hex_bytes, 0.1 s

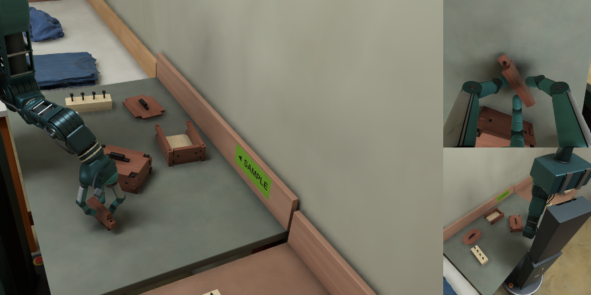R -256 810 879, 0 100 0, -96 0 29, 36, tips 0 -26 152, 22 13 152, -23 13 152. Base. Camera 860, 4 56 82, 100 -7 0

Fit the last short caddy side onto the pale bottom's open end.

7FB7FD80B800800800C1D800800800800800800800800800800800800
